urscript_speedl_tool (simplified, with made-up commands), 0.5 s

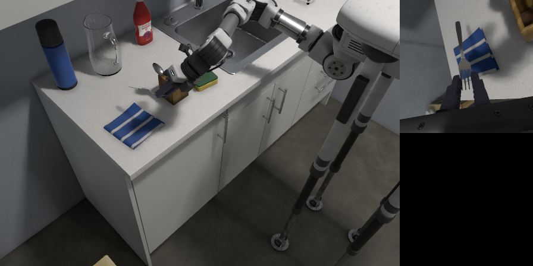R -105 757 797, -68 74 -1, 61 57 55, 20. Camera 909, 1 77 64, 100 -2 0

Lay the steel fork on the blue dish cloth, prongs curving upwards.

speedl(in_tool([-0.038, -0.003, 0.088, -0.06, 0.07, -0.72]), a=5)
rq_move(255)
